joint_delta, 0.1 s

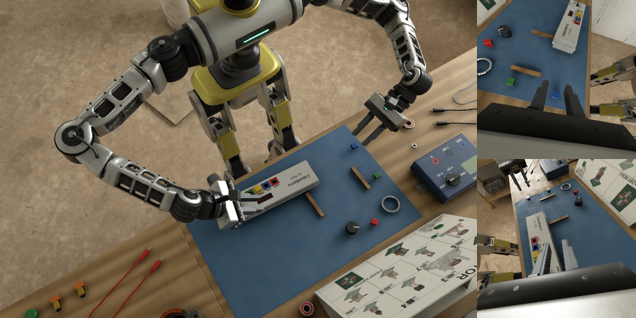R joints 91 74 -106 108 -47 45 -68, 425 -205 981, 17 75 -63, 97 -22 0, 23. L joints 22 55 -29 108 -80 71 -61, 393 168 922, 3 -75 -66, -100 -4 0, 31. Torso joints 436. Base. Camera 767 -363 1958, -43 17 -89, 51 86 -9

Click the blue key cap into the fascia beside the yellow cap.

R505460500390547527464500 L515477476472499536450500 T498 B500500500
